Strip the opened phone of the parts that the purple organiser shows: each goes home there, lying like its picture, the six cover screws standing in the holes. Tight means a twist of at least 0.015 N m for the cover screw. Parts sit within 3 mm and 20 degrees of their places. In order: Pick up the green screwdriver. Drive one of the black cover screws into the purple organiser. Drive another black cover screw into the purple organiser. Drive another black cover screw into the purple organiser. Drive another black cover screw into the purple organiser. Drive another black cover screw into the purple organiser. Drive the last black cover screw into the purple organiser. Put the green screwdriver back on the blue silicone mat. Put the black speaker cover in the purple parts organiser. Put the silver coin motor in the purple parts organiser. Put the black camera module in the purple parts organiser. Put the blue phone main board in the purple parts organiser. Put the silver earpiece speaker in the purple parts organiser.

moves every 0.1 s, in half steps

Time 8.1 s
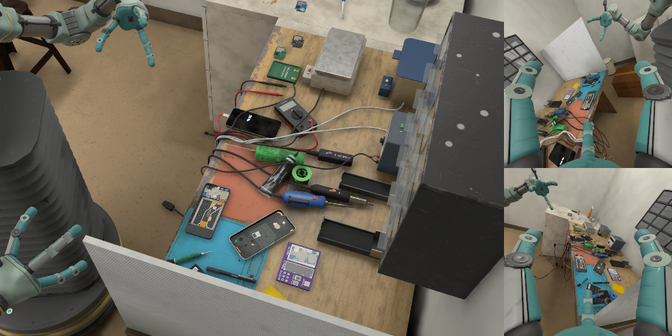C555 R414733372555511583582513444142t500418647i571541647m429541647e346784341 L425742516515507401401500485142t500582647i571459647m429459647e363783579

R497498501 L497498501
B501501498
B503503491
B507505482
B511508472
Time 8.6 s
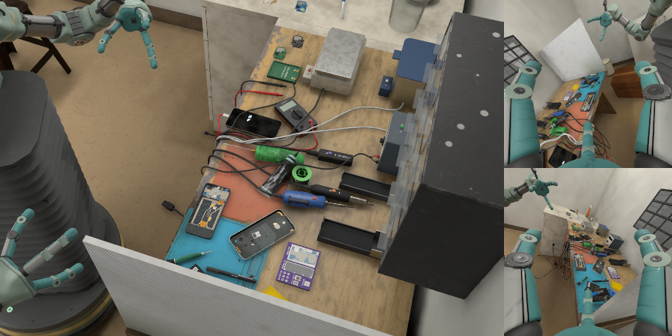C555 R412733370557511581580513442142t500418647i571541647m429541647e345784342 L428742514511507401401501489142t500582647i571459647m429459647e367783579

B515511464
B518514455
B521516447
B524518439
B527520432
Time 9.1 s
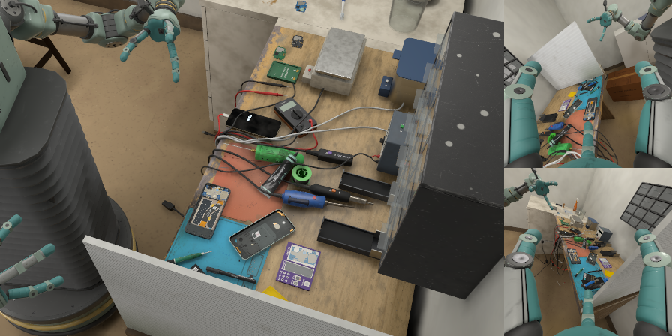C555 R405733364569511572570513430142t500418647i571541647m429541647e333784347 L442742504496507400400500504142t500582647i571459647m429459647e393783577

B529522426
B531523421
B533524417
B535525414
B536525412
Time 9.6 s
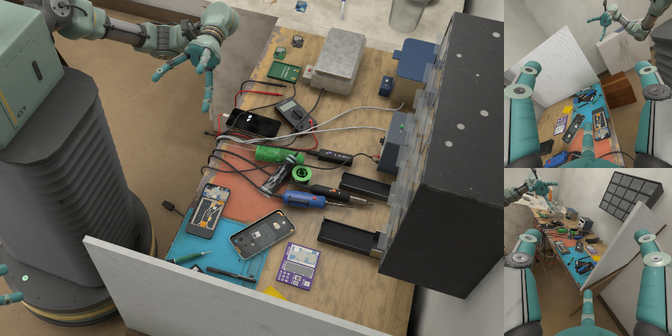C555 R388733356587511547546513412142t500418647i571541647m429541647e316784359 L466742478466507406406500534142t500582647i571459647m429459647e436783565

B536525411
B536525410
B536526411
B535525413
B534524416
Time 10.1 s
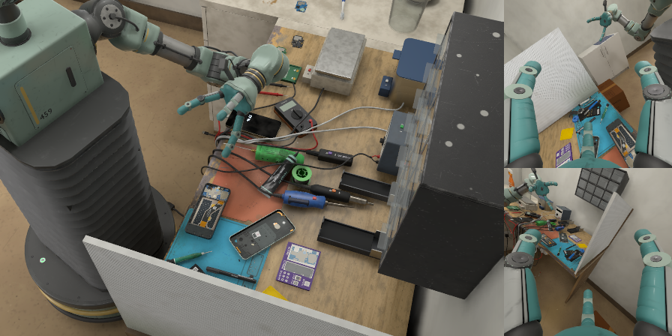C555 R369733354598511518517513402142t500418647i571541647m429541647e301784378 L480742446439507421421500561142t500582647i571459647m429459647e479783537

B532523420
R497498501 B530522425
B528520430
B525519437
B522517444
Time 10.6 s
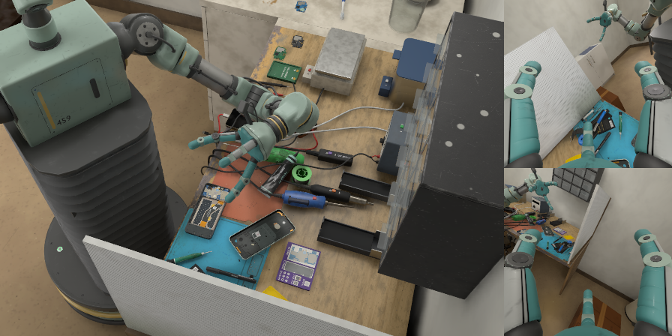C555 R354733355599511494493513401142t500418647i571541647m429541647e294784397 L484742418422507438438500578142t500582647i571459647m429459647e506783505

B519515452
B516512460
B512509470
B508506479
B504503489
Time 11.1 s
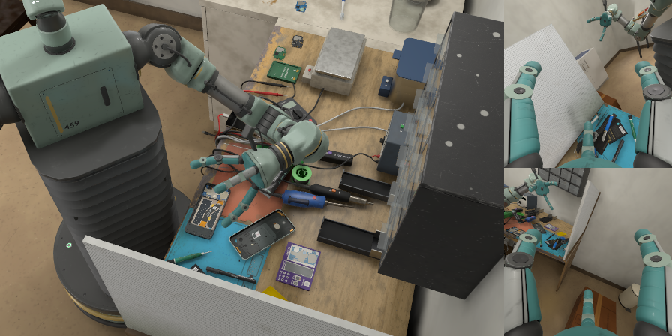C555 R347733357598511483481513403142t500418647i571541647m429541647e292784407 L484742404415507448447500585142t500582647i571459647m429459647e516783487

hold
hold
hold
hold
hold
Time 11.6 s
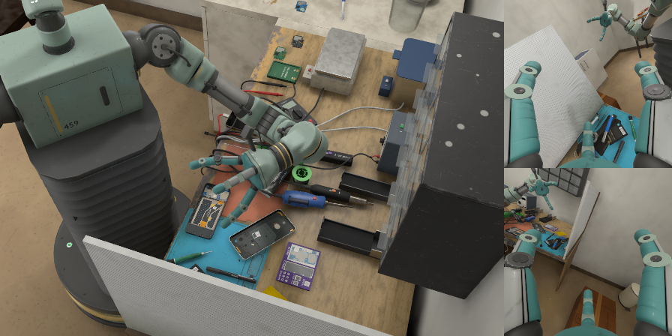C555 R346733358598511483481513403142t500418647i571541647m429541647e292784407 L484742404415507448447500585142t500582647i571459647m429459647e517783486

R501494503 L501494503
R499480504e501484498 L499482504e501484498
R499462504e499466497 L499462504e501466498
R501444503e499448494 L501444503e502448497
R501436503e499440494 L501436503e503442495
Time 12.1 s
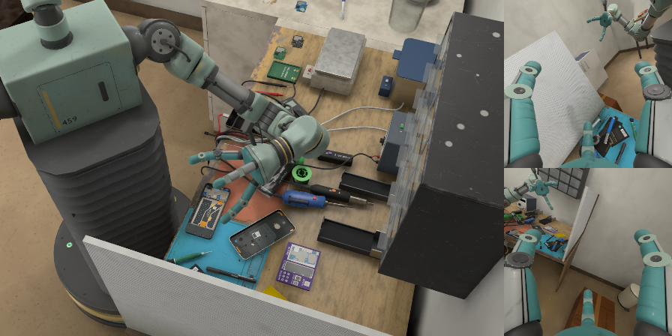C555 R347727358598511483481513403142t500418647i571541647m429541647e292780407 L484735404415507448448500585142t500582647i571459647m429459647e517779486

R501438503e499442494 L501438503e501442496
R501440503e499444497 L501442503e501444496
R501446503e500448500 L499446502e498448499
R501450503e501450503 L499452502e497450501
R501462503e505460508 L499462502e495456504
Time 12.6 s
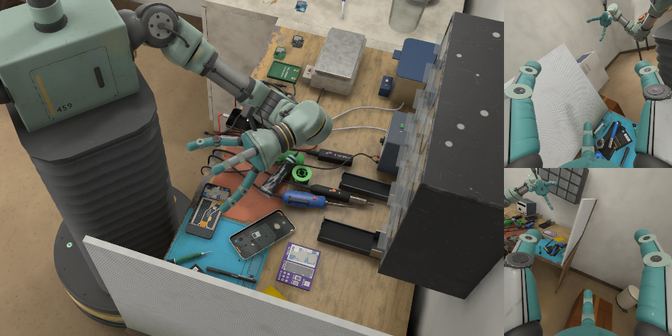C555 R347715358598511483481513403142t500418647i571541647m429541647e291768406 L484724404415507448448500585142t500582647i571459647m429459647e517767485

hold
hold
hold
L501498503
hold
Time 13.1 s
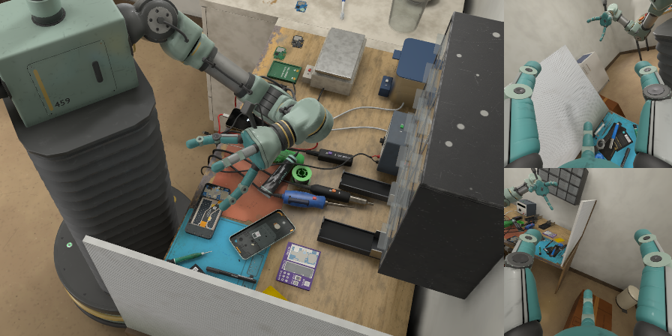C555 R347714358598511483481513403142t500418647i571541647m429541647e292765407 L484723404415507448448500585142t500582647i571459647m429459647e517764486

hold
hold
hold
R505496503501498498500
R511496502502496497500
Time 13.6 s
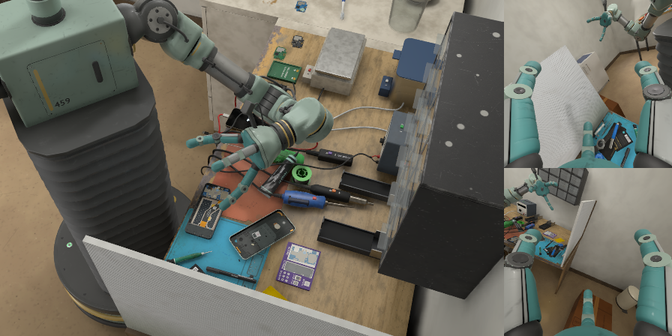C555 R347714358598511483482513403142t500418647i571541647m429541647e292765407 L484722404415507448448500585142t500582647i571459647m429459647e517764486

R518496502506494494500e506502494
R523496501508492491500e507504493
R529496502509490489500e510504492
R537496502513488487500e514506490
R543494504514484485500e516506486
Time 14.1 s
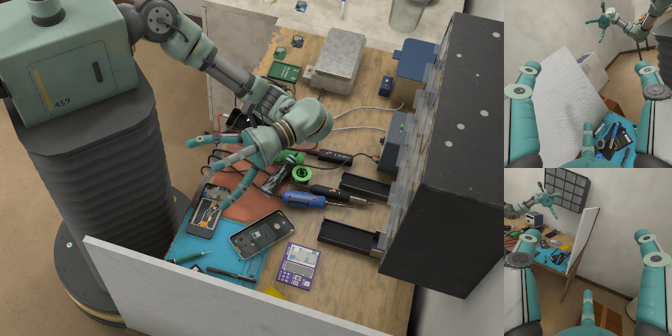C555 R353713358599505490490521403142t500418647i571541647m429541647e294766406 L484722404415507448448500585142t500582647i571459647m429459647e517764486

R548494503518482483500e519506486
R553492503519480481500e520508484
R557490504522480481500e524508482
R562490504527478480500e525510480
R564488504530476479500e527510480
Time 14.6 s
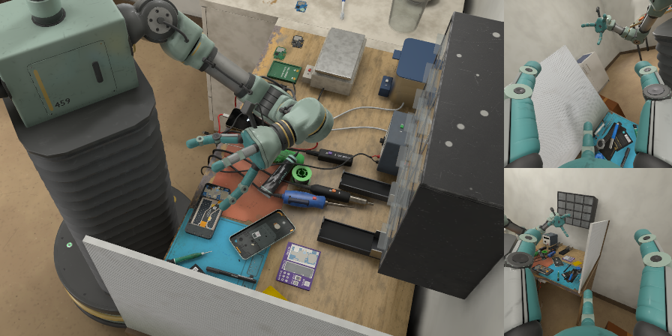C555 R365712358599491505508537407142t500418647i571541647m429541647e298768403 L484722404415507448447500585142t500582647i571459647m429459647e517764486

R569488504534474477500e530510479
R573486505539474477500e533510479
R576488504544472476500e535512480
R579486503549470477500e537510476
R582488503552468479500e540510476
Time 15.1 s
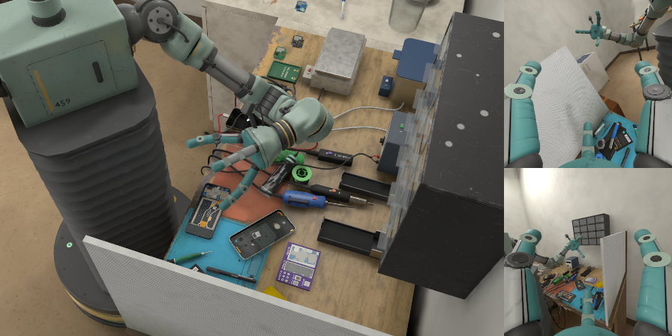C555 R381709358593470520534559427142t500418647i571541647m429541647e305770398 L484722404415507448448500585142t500582647i571459647m429459647e517764486

R585490501555468481500e542510475
R591494499559466483500e544510476
R595496497565466485500e544508476
R599502498569466490500e547508476
R605510496571464494500e547506476
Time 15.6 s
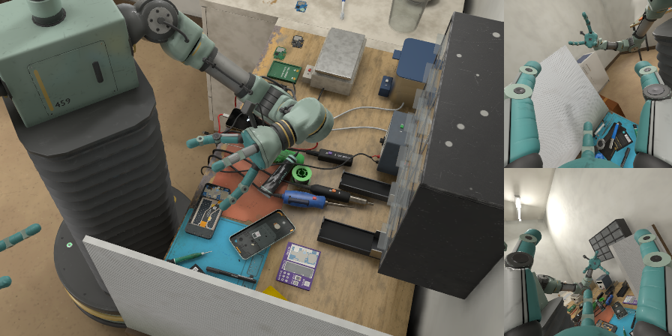C555 R400708358583449523556578471142t500418647i571541647m429541647e314772393 L484722404415507448448500585142t500582647i571459647m429459647e517764486

R611518498573464497500e549506477
R617528500577464502500e550504475
R622540503580464509500e549502477
R628552509581464515500e549500477
R632566517580464521500e549498477
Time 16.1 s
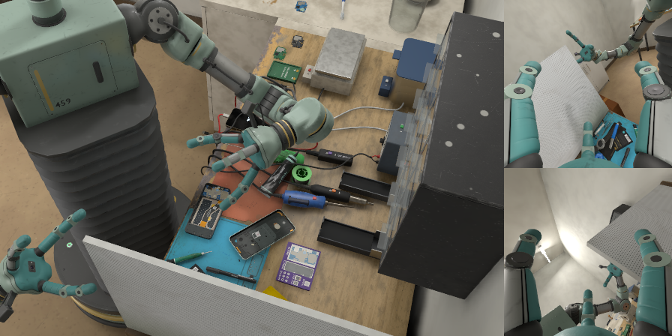C555 R426715357580441513553578533142t500418647i571541647m429541647e324773388 L484722404415507448448500585142t500582647i571459647m429459647e517764486

R636578526580464528500e551496476
R636590536579466532500e552494474
R638594549578468538500e553492473
R642598571577466543500e563488469
R653594599578462546500i493526500e575484465
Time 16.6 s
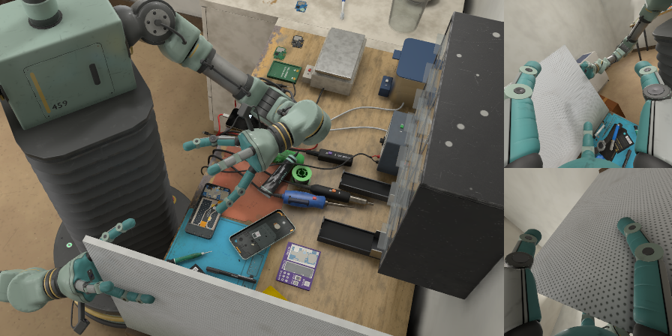C555 R450734356592460500526560575136t500418647i564508649m429541647e332769381 L481722402415508448448500585142t500582647i571459647m429459647e517764486

R508494513499500502500i500535497e504500498 B500500500
R490472520i512545493 B500501501
Ri514549491
Ri515551488
Ri506543489
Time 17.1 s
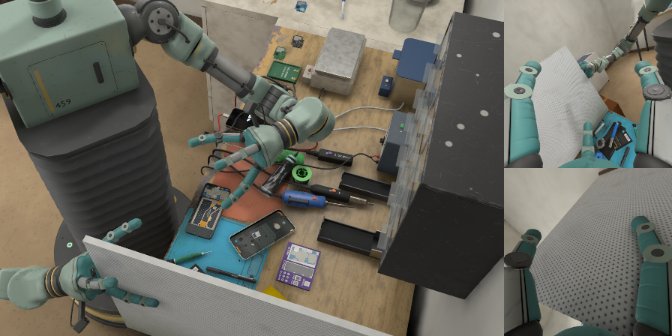C555 R450731356591460501529567568142t500418647i581526644m429541647e331767380 L485722405415507448448500585142t500582647i571459647m429459647e517764487

Ri500540490
Ri496538491
Ri492536492 L498494503501500503500
Ri490534493 L497490505501502506500e503496495
Ri488534494 L492484505503502509500e504492493
